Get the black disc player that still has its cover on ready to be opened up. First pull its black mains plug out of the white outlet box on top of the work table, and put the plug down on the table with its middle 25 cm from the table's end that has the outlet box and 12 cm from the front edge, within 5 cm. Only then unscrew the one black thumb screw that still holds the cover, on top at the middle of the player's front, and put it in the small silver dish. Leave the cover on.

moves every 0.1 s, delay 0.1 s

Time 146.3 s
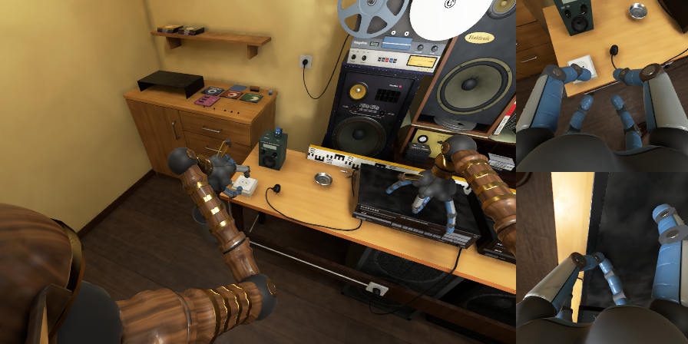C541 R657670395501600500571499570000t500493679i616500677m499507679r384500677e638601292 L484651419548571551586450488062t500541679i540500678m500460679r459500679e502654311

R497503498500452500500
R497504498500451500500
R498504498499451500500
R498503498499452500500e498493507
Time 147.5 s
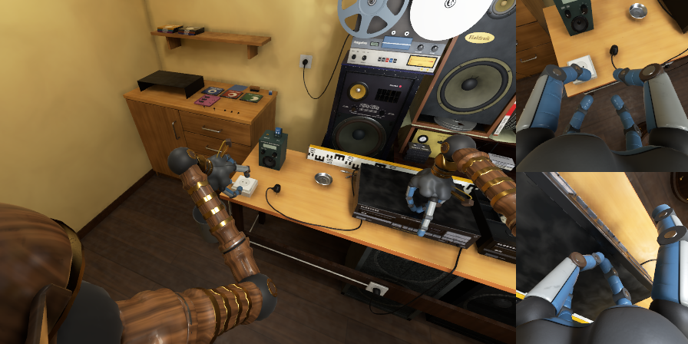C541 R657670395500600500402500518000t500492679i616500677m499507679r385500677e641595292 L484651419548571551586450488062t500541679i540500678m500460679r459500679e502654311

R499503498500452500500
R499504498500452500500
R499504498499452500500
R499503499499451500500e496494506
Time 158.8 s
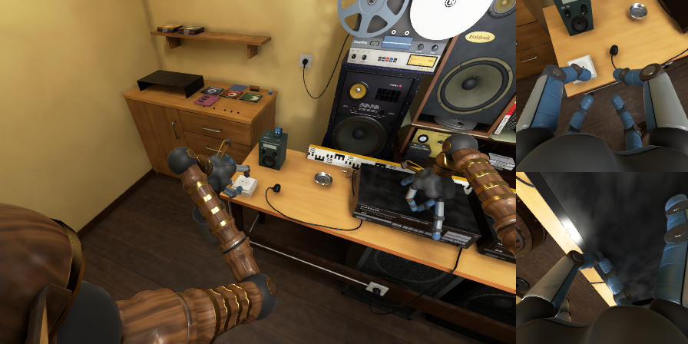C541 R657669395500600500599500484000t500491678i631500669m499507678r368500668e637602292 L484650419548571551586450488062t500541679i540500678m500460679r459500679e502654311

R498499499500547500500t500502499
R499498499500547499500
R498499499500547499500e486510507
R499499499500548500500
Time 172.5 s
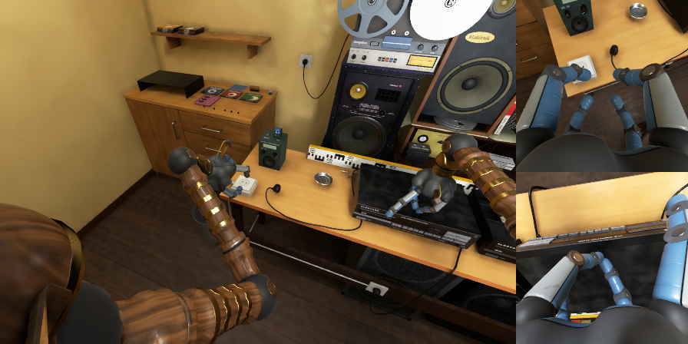C541 R657669395500600500483500598000t500491678i631500669m499507678r369500668e640597291 L484651419548571551586450488062t500541679i540500678m500460679r459500679e502654311

R499499499501547500500
R498499499500547500500e494502504
R499499499500547500500
R499499499500547500500
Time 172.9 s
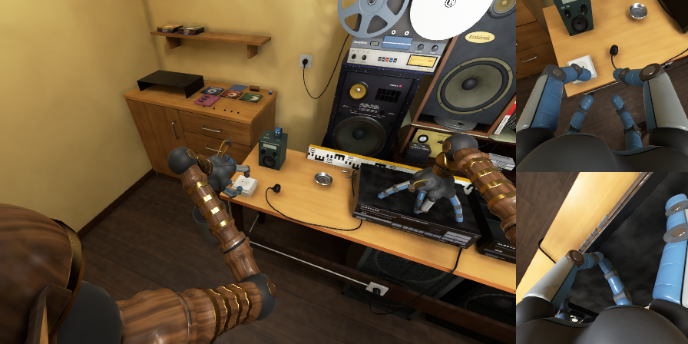C541 R657669395500600500560500580000t500491678i631500669m499507678r369500668e639599292 L484650419548571551586450488062t500541679i540500678m500460679r459500679e502654311

R498499499500547500500
R498499499500547500500e493502504
R499499499501547499500
R500499498500547499500
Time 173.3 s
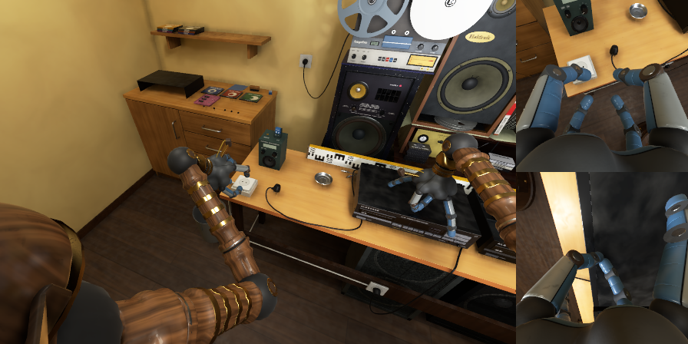C541 R657669395500600500598500520000t500491678i631500669m499507678r369500668e637602292 L484651419548571551586450488062t500541679i540500678m500460679r459500679e502654311

R499499498500547500500
R499499499500547500500e493502504
R498499499500547500500
R498498499500548500500
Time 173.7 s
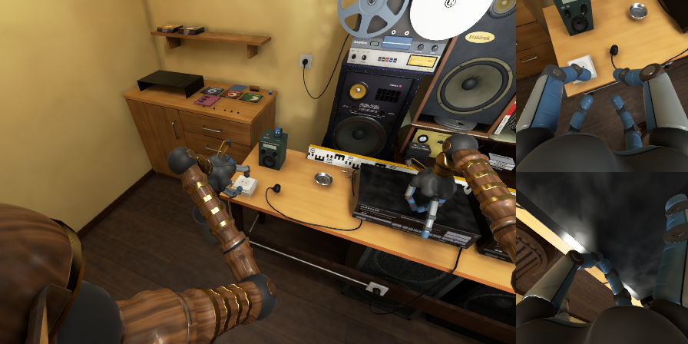C541 R657669395500600500591500458000t500491678i631500669m499507678r369500668e636604292 L484651419548571551586450488062t500541679i540500678m500460679r459500679e502654311

R498499499500547499500
R499499499500547499500e487508507
R499499499500548499500
R498500499500547500500
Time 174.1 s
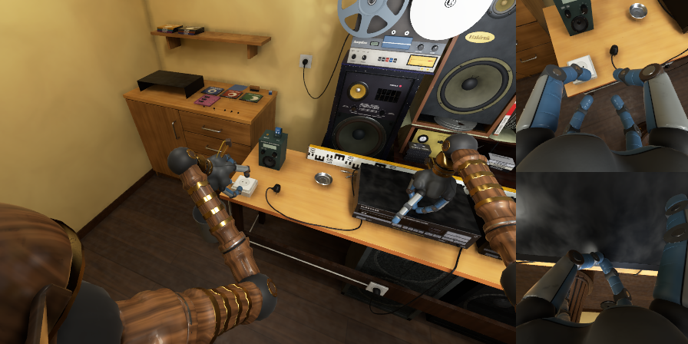C541 R657669395500600500531500405000t500491678i631500669m499507678r369500668e631609294 L484651419548571551586450488062t500541679i540500678m500460679r459500679e502654311

R499502499500530499500
R499505499500508499500
R499504499500482500500
R499503499500461500500t500505498i501500499m501493497
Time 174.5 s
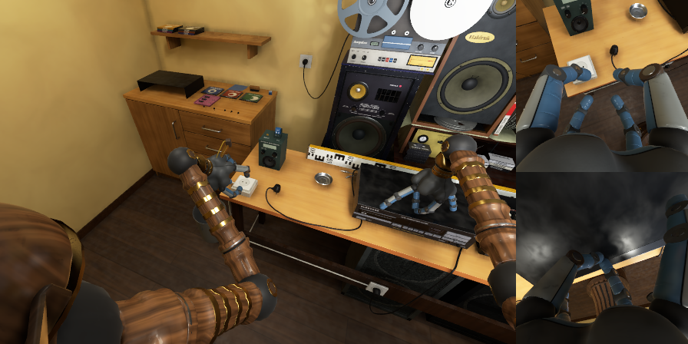C541 R657670395500600500496500400000t500491678i631500669m499507678r369500668e630610294 L484651419548571551586450488062t500541679i540500678m500460679r459500679e502654311

R499503499500451500500t500509496i496500502m501489494r504500503e507489500
R499503499500449500500i492500505r507500504
R500503499500450500500i492500505m500488494r508500505e506490500
R499503500500451501500t500509496i491500505r508500505
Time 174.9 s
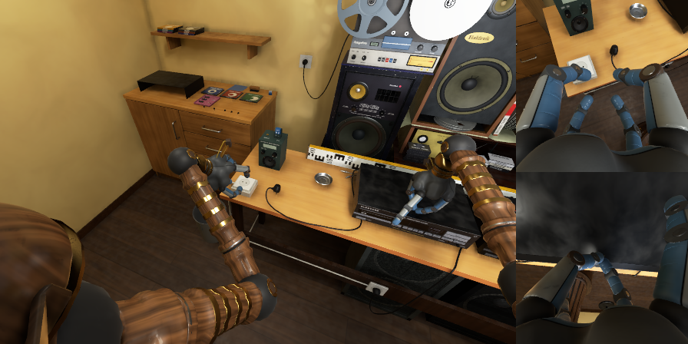C541 R657670395501600500558499418000t500491678i628500670m499506678r372500670e633607294 L484651419548571551586450488062t500541679i540500678m500460679r459500679e502655311

R499503500500451501500i493500504r508500504
R498503499500451501500i494500503r507500504
R498504499500451501500t500509495i495500502e502493500
R498504499500452500500i497500501m501487493r503500501e503492501
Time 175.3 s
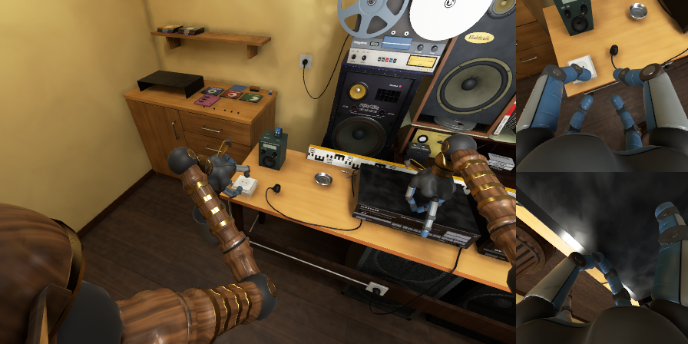C541 R657669395501600500598499478000t500492679i619500676m499506678r381500675e635605293 L484651419548571551586450488062t500541679i540500678m500460679r459500679e502654311

R498504499500452500500e501494502
R498504499500451501500e500495503
R498504499500451501500e500495503
R498504499500452501500e499495504
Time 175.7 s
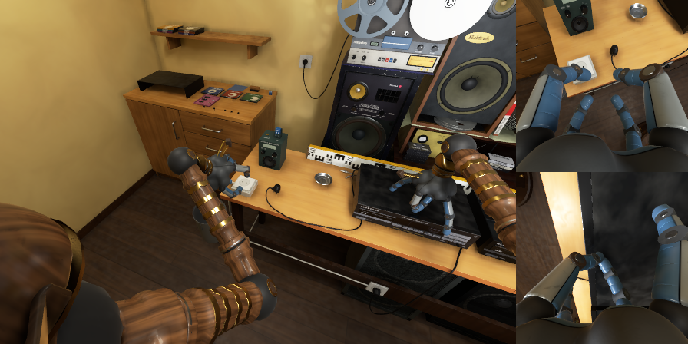C541 R657669395501600500587499548000t500492679i616500677m498506678r384500677e637602292 L484651419548571551586450488062t500541679i540500678m500460679r459500679e502654311

R497504498499452501500e498494504
R497504498499451500500e499494504
R497504498500451500500
R498504498500452501500
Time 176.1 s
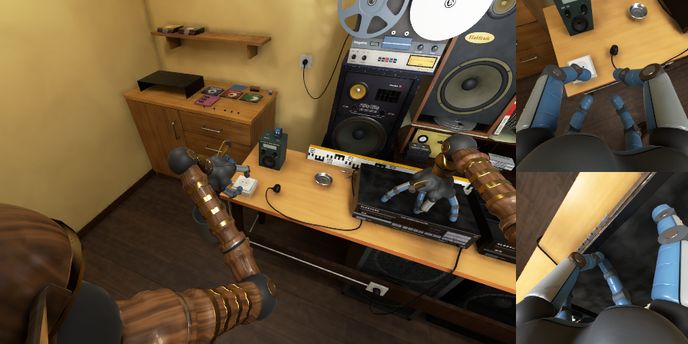C541 R657669395501600500524499597000t500492679i616500677m498506678r384500677e639599291 L484651419548571551586450488062t500541679i540500678m500460679r459500679e502654311

R498504498499452501500
R498504498499451500500
R498504498499451500500e498493504
R498504498499452500500e498493504
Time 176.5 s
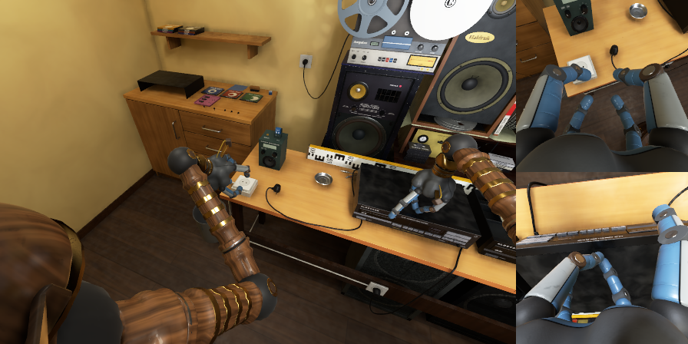C541 R657669396501600500462500593000t500492679i616500677m498506678r384500677e640598292 L484650419548571551586450488062t500541679i540500678m500460679r459500679e502654311

R499504498499452500500e497495503
R499504498500451501500e498496504
R499504498500451501500
R499504498500452500500
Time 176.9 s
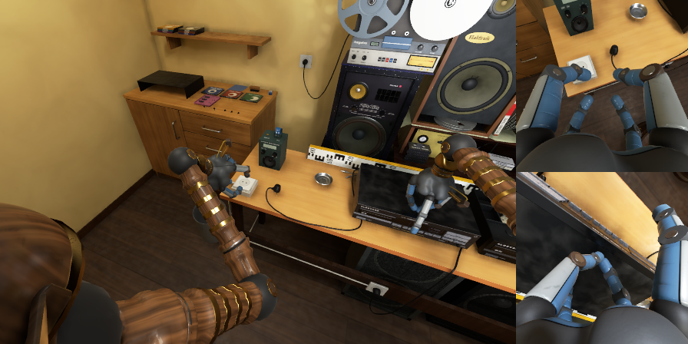C541 R657670396500600500410500544000t500491679i616500677m498505678r384500677e641595292 L484651419548571551586450488062t500541679i540500678m500460679r459500679e502654311

R499504498499452500500
R499504498499452500500
R499504498500451500500e498496503
R499504498500451500500e499494502
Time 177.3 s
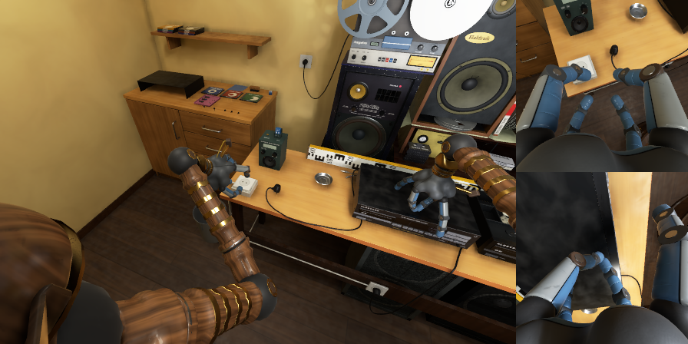C541 R657669396500600500406500465000t500491679i616500677m499505678r384500677e642593292 L484651419548571551586450488062t500541679i540500678m500460679r459500679e502654311

R500504498500452500500
R499503499500454500500e497497504
R499501499500470500500
R500497499500488500500
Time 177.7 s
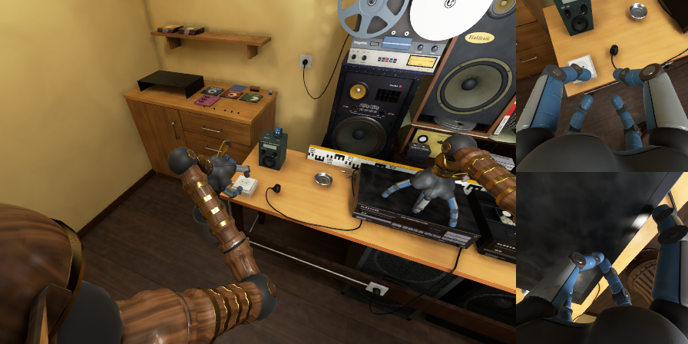C541 R657669395500600500445500417000t500491679i616500677m499506678r384500677e642591292 L484651419548571551586450488062t500541679i540500678m500460679r459500679e502654311

hold
R499498498
hold
Rt500510495
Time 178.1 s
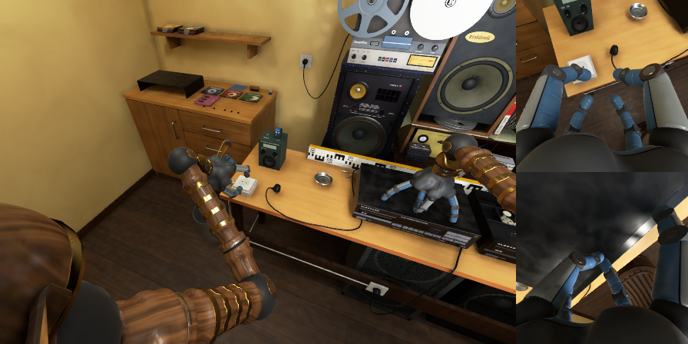C541 R657669395500600500454500411000t500492679i616500677m499506679r384500677e642590291 L484651419548571551586450488062t500541679i540500678m500460679r459500679e502654311

R499498499500502500500
R499498499500518500500
R499499499500537500500t500509495m501488493
R499500499500546500500t500508495i501500499m501489493r499500500
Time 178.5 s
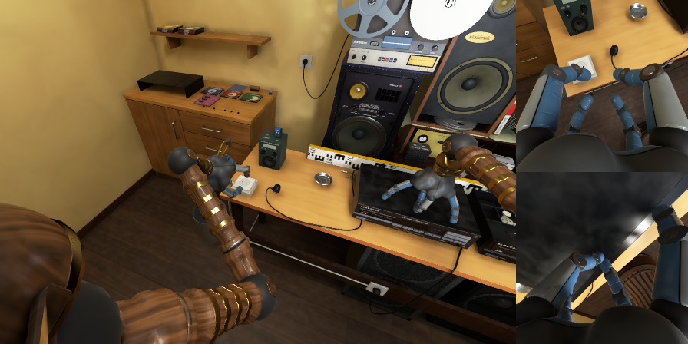C541 R657669395500600500437500422000t500492680i616500677m499506679r384500677e642591291 L484651419548571551586450488062t500541679i540500678m500460679r459500679e502654311

R499499499500547500500t500503498i503500499m501496498r497500499
R498499499500547499500i510500495m501497498r490500495e495501503
R498499499500548499500i512500494m501496497r489500494
R499498499500548500500t500503497i510500494m501496497r489500494
